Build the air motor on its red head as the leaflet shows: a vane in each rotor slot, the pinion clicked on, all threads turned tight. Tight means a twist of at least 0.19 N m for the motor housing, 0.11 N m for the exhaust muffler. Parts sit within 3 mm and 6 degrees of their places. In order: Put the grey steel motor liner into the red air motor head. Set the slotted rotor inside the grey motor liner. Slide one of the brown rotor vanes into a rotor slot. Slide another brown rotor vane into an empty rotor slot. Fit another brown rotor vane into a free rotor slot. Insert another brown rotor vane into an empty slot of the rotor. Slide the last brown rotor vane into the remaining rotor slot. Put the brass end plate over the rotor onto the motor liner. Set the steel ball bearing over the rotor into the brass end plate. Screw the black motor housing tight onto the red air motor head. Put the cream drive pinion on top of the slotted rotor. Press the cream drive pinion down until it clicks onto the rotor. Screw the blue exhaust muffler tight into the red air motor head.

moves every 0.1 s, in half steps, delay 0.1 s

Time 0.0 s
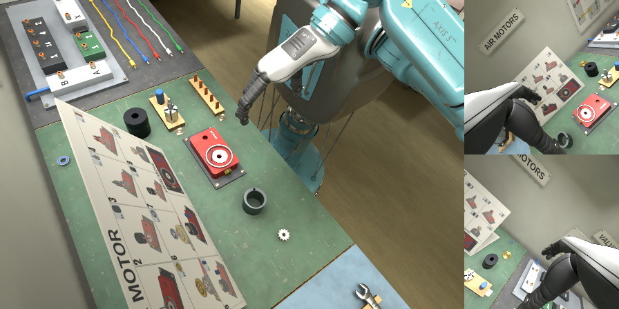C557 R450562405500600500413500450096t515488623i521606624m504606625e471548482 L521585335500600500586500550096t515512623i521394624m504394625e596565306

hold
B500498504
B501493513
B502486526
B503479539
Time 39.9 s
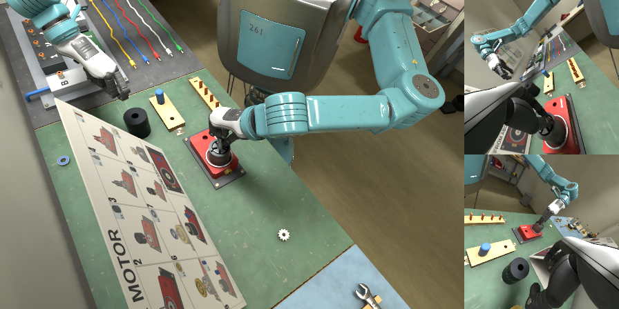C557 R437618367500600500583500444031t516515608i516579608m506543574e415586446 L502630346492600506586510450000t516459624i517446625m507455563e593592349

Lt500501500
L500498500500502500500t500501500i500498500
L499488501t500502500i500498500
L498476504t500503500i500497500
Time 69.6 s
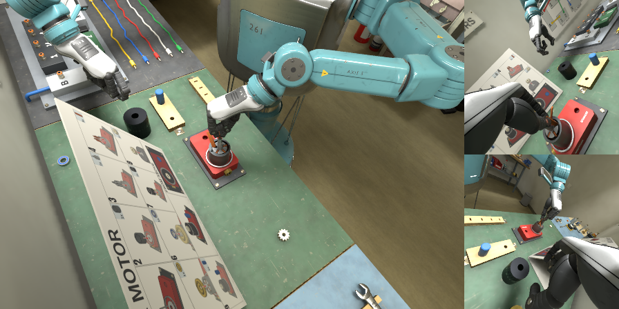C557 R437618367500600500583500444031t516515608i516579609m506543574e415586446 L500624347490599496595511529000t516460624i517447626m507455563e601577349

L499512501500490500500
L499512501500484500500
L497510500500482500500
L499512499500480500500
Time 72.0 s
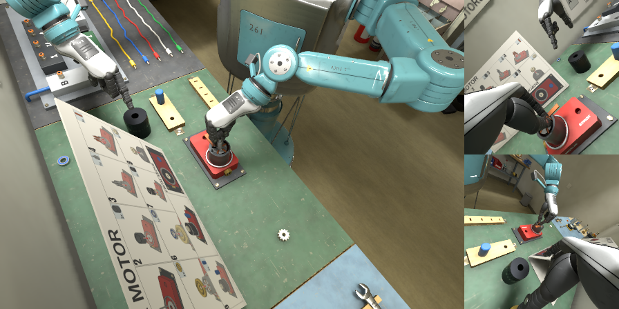C557 R437618367498600498584500446069t515490624i515605624m506543574e415586446 L499630346491599494584511553000t516460624i517447625m507455563e596579349

R523494506483470517500t500515501i500489501
R525496506478468518500t500513500i500488500
R528496506477464519500t500512500i500488500
R531496506476460521500t500514500i500487500
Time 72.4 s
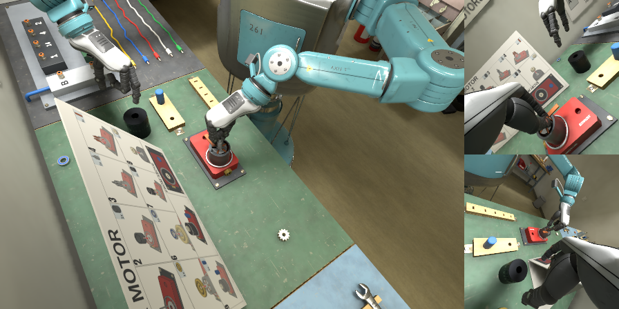C557 R441617367489598484593505464046t516506624i515591625m506543574e414586447 L499630347491599494584511553000t515460625i516447626m507455563e596579349

R534500506475458524500t500514500i500487500e497496508
R535502508474456525500t500511500i500488500
R538504508470452526500t500509500i500488500
R539508506470450526500t500508500i500488500
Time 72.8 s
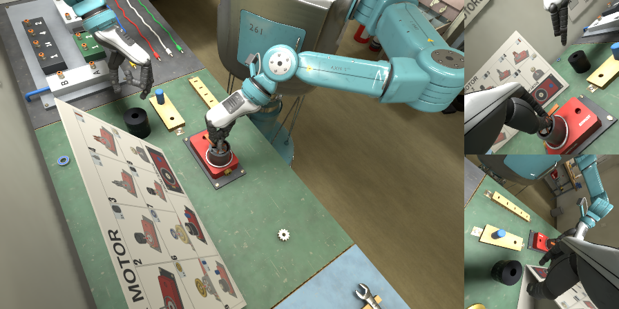C557 R449616368481588456598520498021t515522625i515573625m506543574e413587450 L499630346491599494584511553000t515460625i516447626m507455563e596579349

R541510505468450528500t500509500i500489500
R544512505468450528500t500502499i500497499
R544516505468448528500t500507498i501493498m500500498
R542518504467448529500t500503500i500497500m500501500e498508507
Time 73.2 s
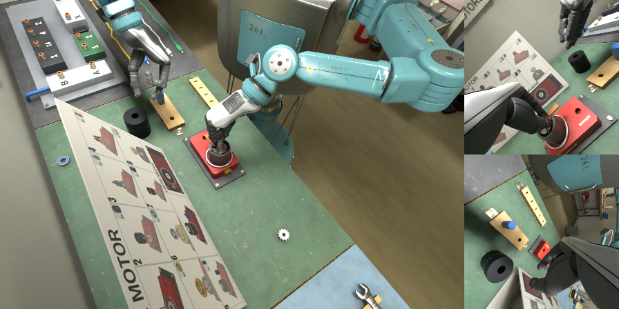C557 R458618368484573433589540523010t515529624i516564625m506543574e413589451 L499630347491599494584511553000t515460625i516447626m507455563e596579349

R542520501467448529500t500502500i500498500e500508506
R541520499468448530500t500506499i500494499m500500498e501512501
R541522497470448529500t500499500i500501500m500500501e501516499
R540524495468448528500t500503499i500497499m500499500e501516499
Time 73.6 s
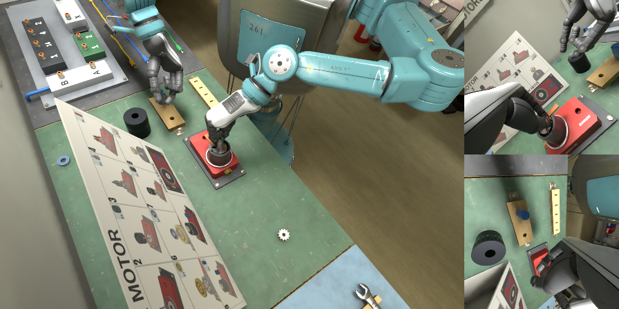C557 R467621367500552414564566540002t516534623i516559624m506544573e413591453 L499630347491599494584511553000t515460625i516447626m507455563e596578349

R537524492470450526500t499498501i499503501m500500502
R536524491470452526500t500502500i500498500m500500499
R534522487471454525500t501507498i501494498m500500497
R530520485473458523500t500498501i500502501m500500501
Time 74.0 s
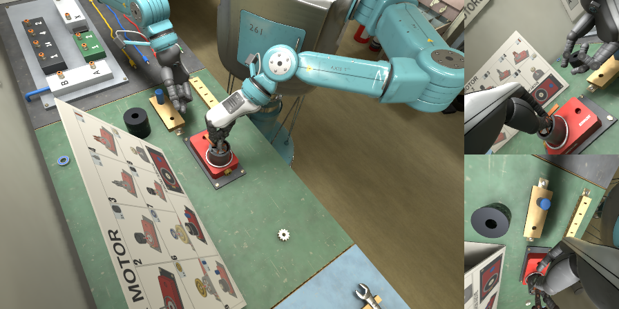C557 R476626365525534409533585541002t515534624i516559624m506544573e414595452 L499630346491599494584511553000t515460625i516447626m507455563e596579349

R527520485475460524500m500500502
R526520484477462522500
R523518481480466519500
R519516482481470515500
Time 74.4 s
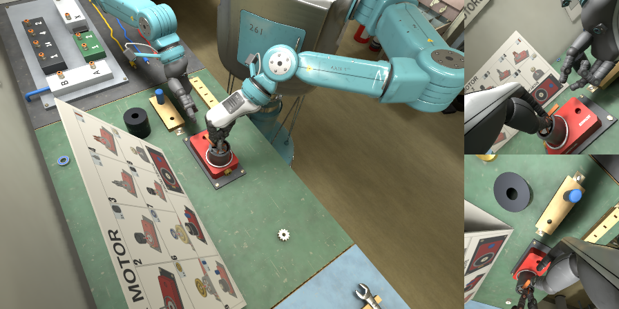C557 R483630362546524415508595531005t515532625i516562626m506543574e415598449 L499630346491599494584511553000t515460625i516447626m507455563e596579349

R517514483484478512500
R514512483491486508500
R514510483496494504500
R512508486499498501500
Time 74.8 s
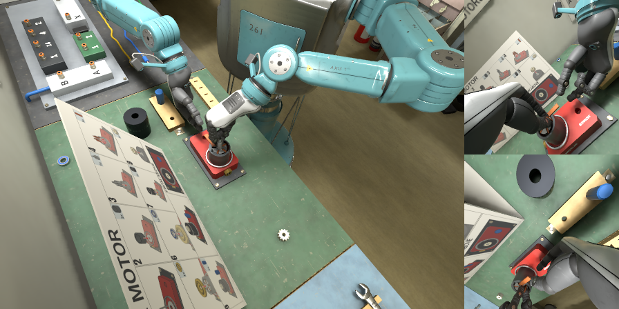C557 R488632358557520420496598521006t515532625i516562626m506544575e417601445 L499630346491599494584511553000t515460625i516447626m507455563e596579349

R506504492
hold
R500500500
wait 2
R502500496
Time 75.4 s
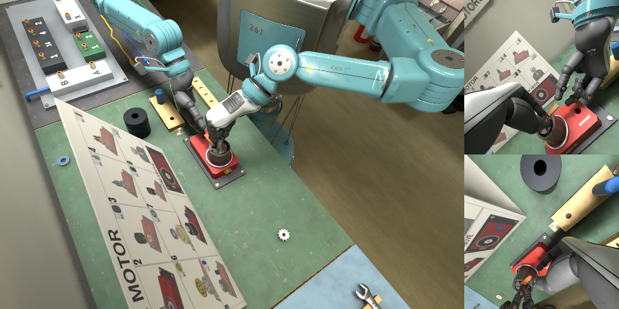C557 R489633357557520420495598521006t515532625i516562626m506544575e418601444 L499630346491599494584511553000t515460625i516447626m507455563e596579349

R506502492
R512502486499500499500
R514502483
R513502485497500500500
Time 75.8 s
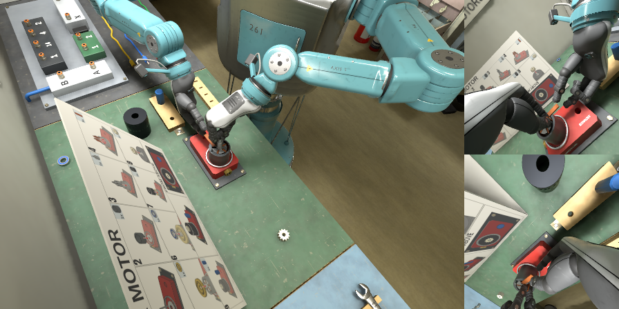C557 R490633355557519420496598521006t515532625i516562626m506544575e419602441 L499630346491599494584511553000t515460625i516447626m507455563e596579349

R509502489497500500500
hold
hold
hold
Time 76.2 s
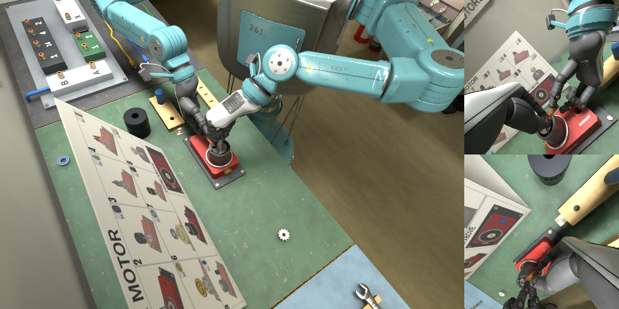C557 R492633353557518420496598520006t515532625i516562626m506544575e420602440 L499630346491599494584511553000t515460625i516447626m507455563e596579349

R500500497t500506500i500494500
hold
Rt500506500i501494500
R501498499t500506500i501494500
Rt500506500i501494500
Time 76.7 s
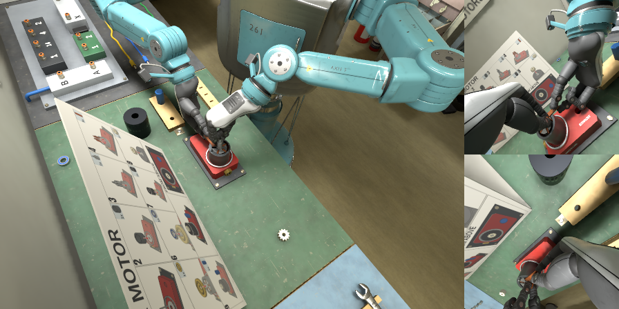C557 R492633353557518420496598520000t515538625i516556626m506544575e420602439 L499630346491599494584511553000t515460625i516447626m507455563e596579349

R500500500t500503499i500496499
Rt501506497i501493497m500500498
Rt501510496i502489496m500500497
Ri502490496m500500497
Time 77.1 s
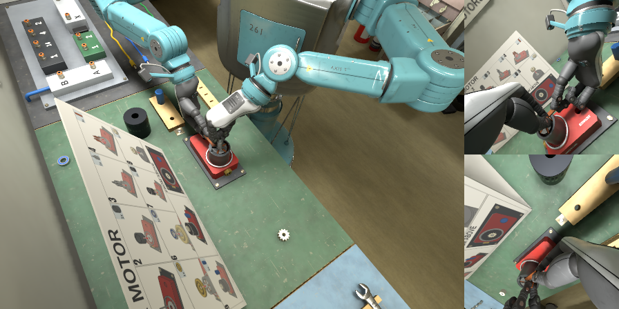C557 R492633353557518420496598520000t515540624i517553626m506544573e420602439 L499630346491599494584511553000t515460625i516447626m507455563e596579349

Rm500500497
Rm500500497
Rm500500497
Lt501492497i501507497
Rm500500497 L500500500t500497499i500502499
L500498500t500501500i500499500
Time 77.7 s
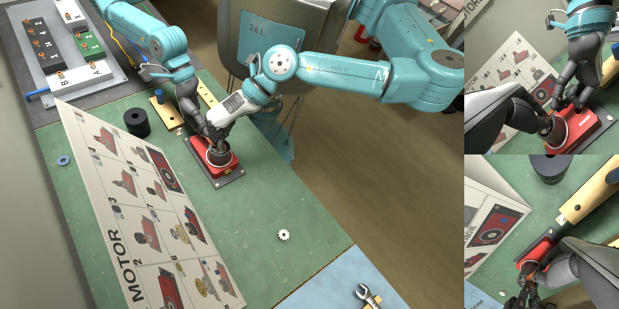C557 R492633353557518420496598520000t515540624i517553625m506544568e420602439 L499630346491599494584511553000t515460625i516447626m507455563e596579349

R499500501m500500497 Lt500501500i500499500
R496500504 L499498499t500502500i500499500
R491498511i501491497m500500497 Lt501503500i500498500
R488498517 Lt500506500i499494500m500500502
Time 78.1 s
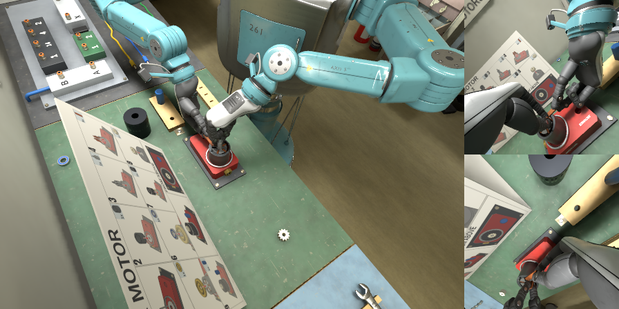C557 R492633353557518420496598520000t515540624i517553625m506544565e420602440 L499630346491599494584511553000t515462625i516445626m507455563e596578349

R485496520 Lt500506500i499493500m500499504
R484494524m500501499 Lm500500505
R483490525 Lm500501505
R483488522 Lm499500504
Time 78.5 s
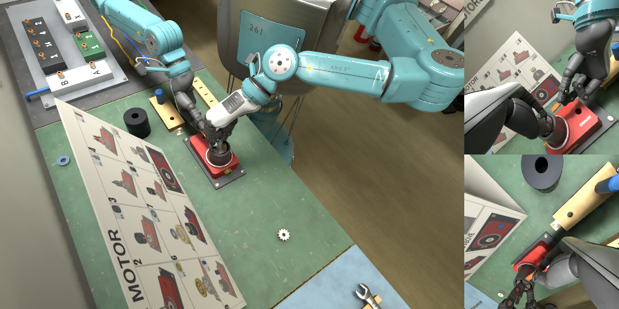C557 R488632358557518420496598520000t515540624i516553626m507544563e417601446 L499630346491599494584511553007t515468625i515439626m507455567e596578349

R487486515
R494488508 Lm500500502
R498494504 Lm500500502
hold
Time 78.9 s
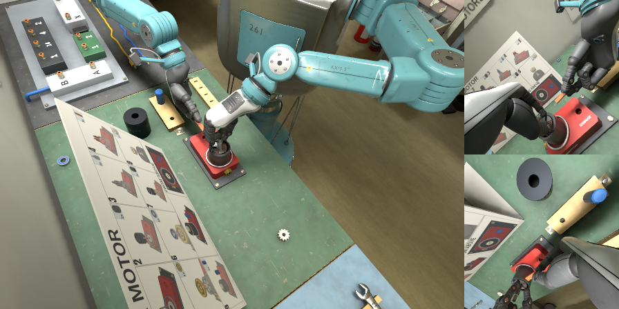C557 R486630361557518420496598520000t515540624i516553626m507545563e415600449 L499630346491599494584511553007t515469625i515438626m506455571e596578349

R500500500 Lm500500502
hold
Lm500501501
Lm500501501
R500500500500502497500 L500496500
R500496503505512487500 L500482500
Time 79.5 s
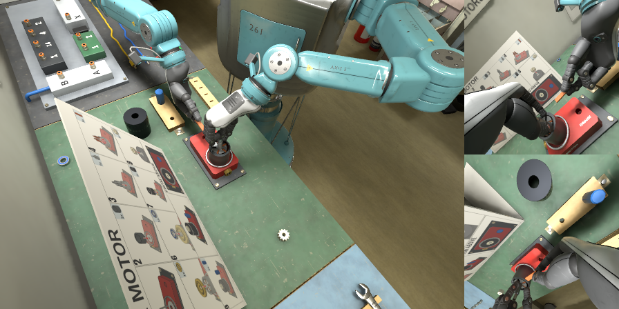C557 R486629361557518420496598520000t515540624i516553626m507545563e415599449 L499630346491599494584511553007t515469625i515438626m506456574e596578349

R500492506509524478500 L500468500
R501490504511534471500 L506454497
R500488503511538465500 L520446489500500497500
R503486503514542459500 L550454468502500496500
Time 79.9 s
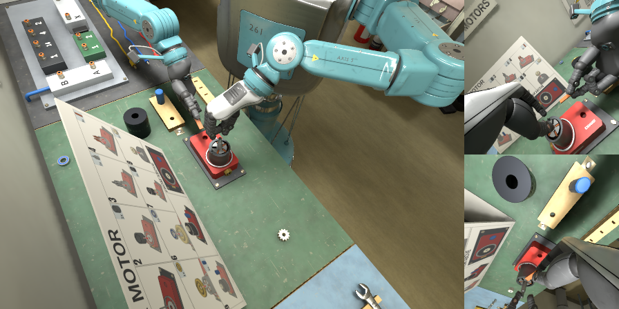C557 R486628361544514411518595524000t515540624i516553626m507545563e415601450 L500622346491599494584511553007t515469625i515438626m506456574e597575349

R504484499516546456500 L582468449504500496500e580484512
R507484496517550454500 L599480438504500496500
R507484496518554452500 L605488436503500494500
R509482495518556449500 L605496436504500493500
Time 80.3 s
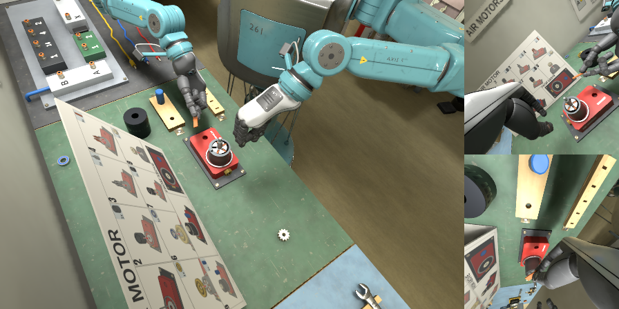C557 R485624361511517402560577520000t515540624i516553626m507545563e417606450 L521615333495600496584506553007t515469625i515438626m506456574e617573353

R509480489518558447500 L603500437504500493500
R510480487518560444500 L600504440504500496500
R510482485520560442500 L592508442504500496500e555510525
R510482482520562442500 L569512456502500496500e538506519
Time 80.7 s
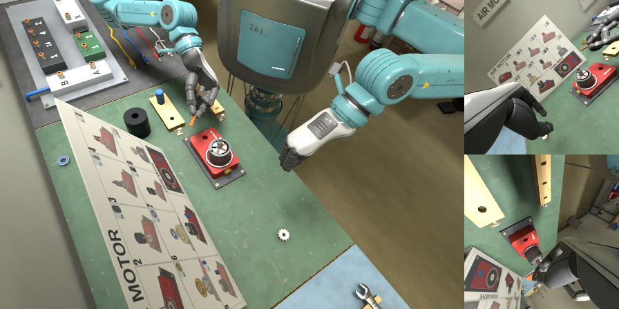C557 R486621359482530406587550499000t515540624i516553626m507545563e421612445 L540616322498600499584502553007t515469625i515438626m506456574e629575357

R509482478520562442500 L544512471500500497500e524502513
R510484476520562442500 L523510486e511506506
R510484476520562442500 Le500502500
R512488475521562444500
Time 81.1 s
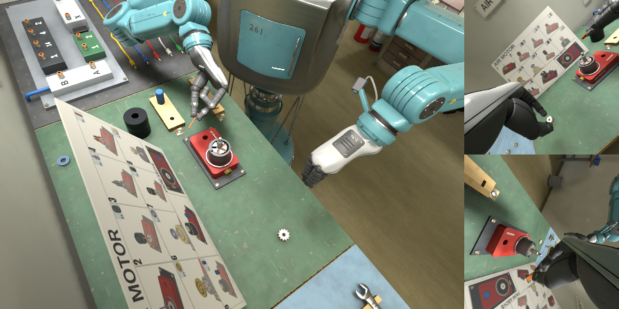C557 R487618355461555427591513461000t515540624i516553626m507545563e430618434 L549618317499600500585501553007t515469625i515438626m506456574e634577360

R512490475521560444500
R512492475518560447500
R510494476517558448500
R509498478517554451500e543500467
